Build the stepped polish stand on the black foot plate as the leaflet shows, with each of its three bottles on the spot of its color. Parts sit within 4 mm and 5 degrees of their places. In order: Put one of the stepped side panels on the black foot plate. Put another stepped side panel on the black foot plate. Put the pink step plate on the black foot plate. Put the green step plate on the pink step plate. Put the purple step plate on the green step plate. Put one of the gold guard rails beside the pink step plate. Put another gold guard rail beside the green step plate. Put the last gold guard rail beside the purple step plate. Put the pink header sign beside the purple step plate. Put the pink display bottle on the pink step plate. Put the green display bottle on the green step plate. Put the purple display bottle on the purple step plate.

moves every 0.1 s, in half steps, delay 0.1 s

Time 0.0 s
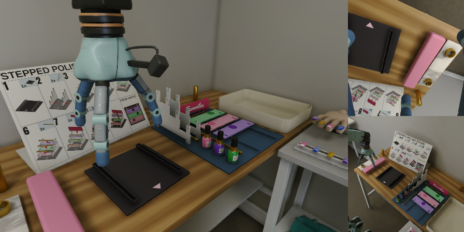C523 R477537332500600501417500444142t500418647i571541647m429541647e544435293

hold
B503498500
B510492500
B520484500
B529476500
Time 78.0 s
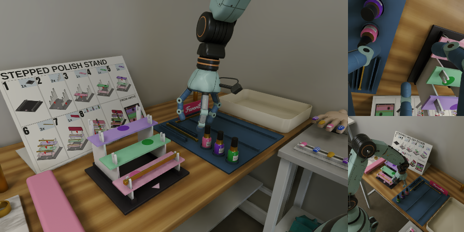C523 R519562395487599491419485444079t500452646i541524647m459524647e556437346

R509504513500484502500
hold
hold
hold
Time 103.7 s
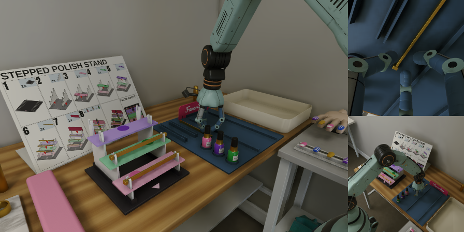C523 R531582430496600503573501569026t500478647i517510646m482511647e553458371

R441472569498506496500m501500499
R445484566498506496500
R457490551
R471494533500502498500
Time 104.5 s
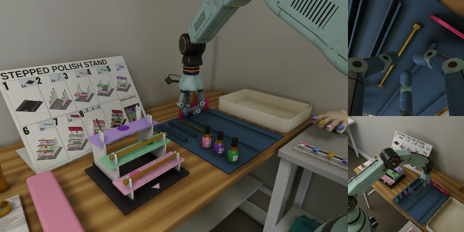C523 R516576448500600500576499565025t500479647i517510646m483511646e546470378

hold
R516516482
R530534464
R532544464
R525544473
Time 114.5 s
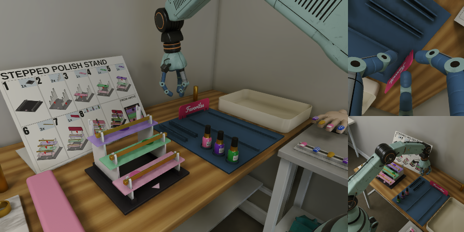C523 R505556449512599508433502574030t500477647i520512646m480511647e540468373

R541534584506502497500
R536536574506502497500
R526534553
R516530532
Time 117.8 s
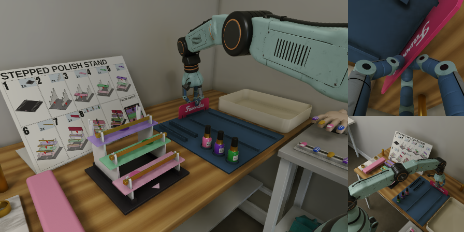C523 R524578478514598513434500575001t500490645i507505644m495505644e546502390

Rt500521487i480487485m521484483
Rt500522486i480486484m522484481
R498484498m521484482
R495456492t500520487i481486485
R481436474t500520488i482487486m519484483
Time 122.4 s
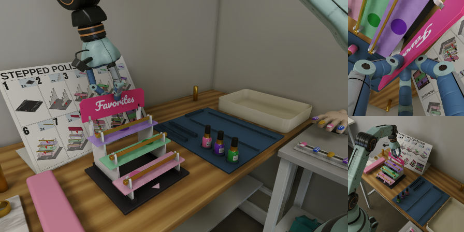C523 R461542390518598513425505566001t500489646i505504643m493503645e523455343

R500516500
R500516500
R500516500t501516491i489487489m507489494
R500516500
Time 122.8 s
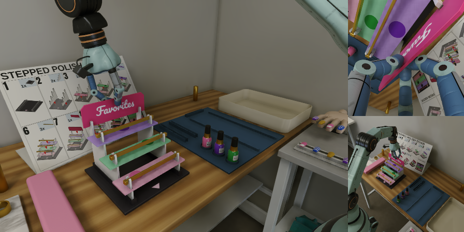C523 R461545390518598513425505566001t500489646i505504643m493503645e522456343

R500514500t501516491i490488490m506490495
R500508500
R502504500
hold
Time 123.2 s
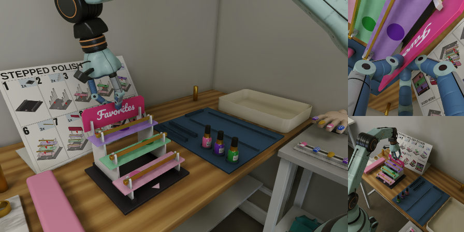C523 R461547390518598513425505566001t500489646i505504643m493503646e521456344

R500502500
Rt501512494i492492493m505494497
Rt500504498i497497498m502498499
Rt500499500i501501500m499500500
Rt500497500i503501500m497501500
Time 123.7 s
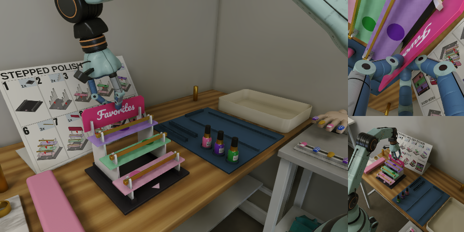C523 R461547390518598513425505566001t500488646i505504643m493503646e521456344

Rt500495500i504502500m495502500
Rt500490500i509505502m487507500
Ri510505503
Rt500495500m492505501
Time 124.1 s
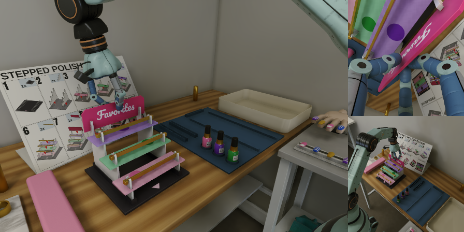C523 R461548390518598513425505566012t500482647i510506644m488506646e521457344

Ri505502502
Rt500501500i503501501m500501501
hold
hold
R502470500
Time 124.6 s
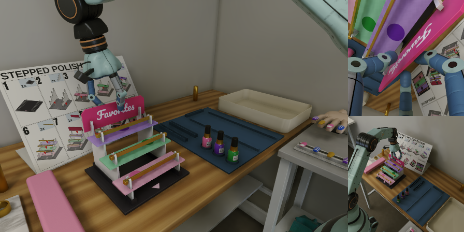C523 R461548390518598513425505566027t500478647i518510647m481511647e521457344

R510442503
R541442510498502504500
R576462518495504507500
R597490522493506507500
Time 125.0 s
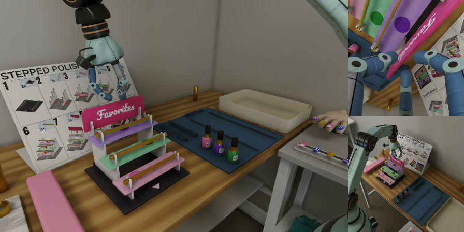C523 R464539390517598512426504567027t500478647i518511647m481511647e526451342

R601516523495506507500
R599532523495506507500
R597540524495506507500
R597544524495506507500
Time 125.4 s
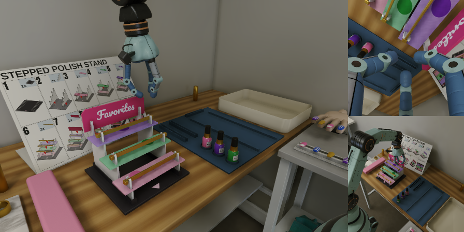C523 R485541395511599507428503570027t500478647i518511647m481511647e540442342

R595546520495506507500
R593550520495506507500
R591550522495504507500
R589550520497504506500
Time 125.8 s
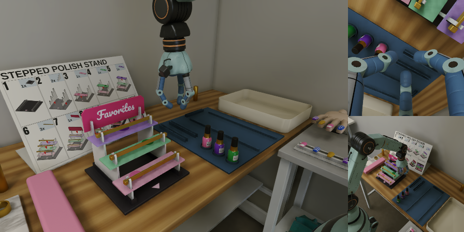C523 R504550399506600503431502572027t500478647i518511647m481511647e549439344

R583548519496506504500
R564538513496504504500
R541524510498502502500
R521512506
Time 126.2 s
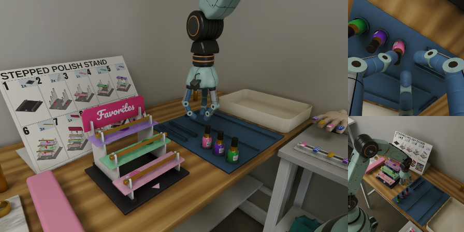C523 R523561404501600499433501575027t500478647i518511647m481511647e554439349

R506504501
hold
hold
R509516509
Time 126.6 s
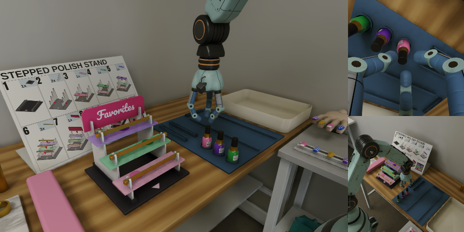C523 R526563404501600499434501575027t500478647i518511647m481511647e555440350

R518532518502500502500
R518538518
R511536511500498502500
R504530504
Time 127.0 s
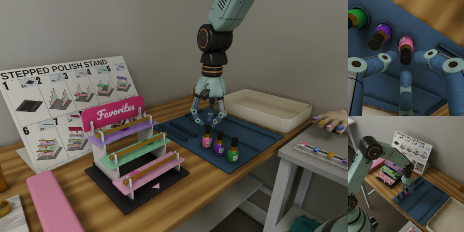C523 R529568407500600500434500575027t500478647i518511647m481511647e554442354

R500522502
R500512500
hold
hold
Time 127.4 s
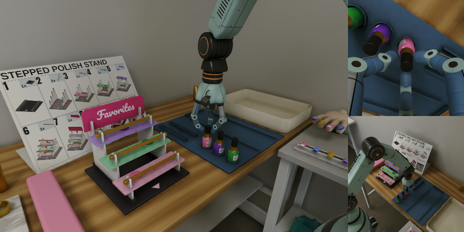C523 R529573408500600500433500574027t500478647i518511647m481511647e553445357

Rt500505500i496498500m505497500
hold
Rt500505500i495497500m505497500
Rt500503499i496498498m505497498
Rt500513494i484491491m516491491
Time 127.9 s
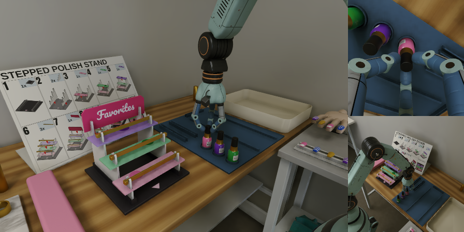C523 R529573408500600500433500574018t500483647i515509647m485508647e553445357

Rt500515493i482489489m519489489
Rt500514493
Ri483490490m517491490
Ri484490490m516491490
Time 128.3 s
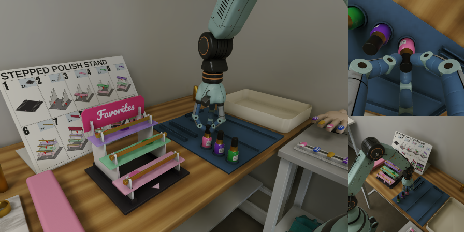C523 R529573408500600500433500574012t500485646i513507645m488506646e553445357

Rt500512494i484491491
Ri485491491m515492491
R498496498
R496472496
R491444491
R473432471
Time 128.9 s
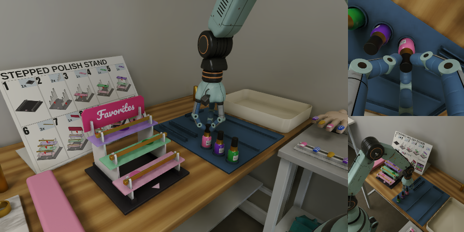C523 R529571407500600500433500574012t500485646i513507646m488506646e554443355

R452432451500498500500
R441442438t500514493i482489490m517490489
R436448435500498500500t500516491i480488487m519489487
R434452433498496500500t500517491m520489486
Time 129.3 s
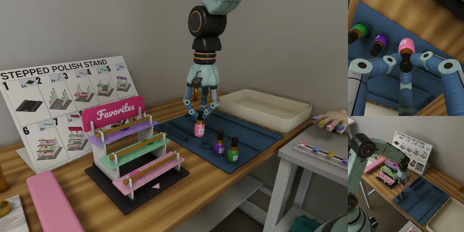C523 R520557398500600501432499574012t500485646i513507646m488506646e555436344

R432454431498496500500t500516491m520489487
R432456433
R432458433500498500500m519490487
R432462429498496500500
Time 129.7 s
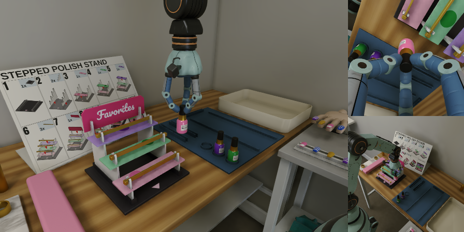C523 R507548385500600501431500572012t500486646i513507646m488506646e555432334

R432470427498496502500
R428480427
R430494429498498500500t500516491i480487486m520489486
R439522436498496500500
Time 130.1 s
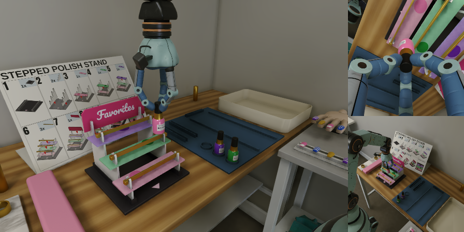C523 R490540368500600501429499571012t500486646i513507646m488506646e554431329

R452546451
R473550471
R489540489
R498524498
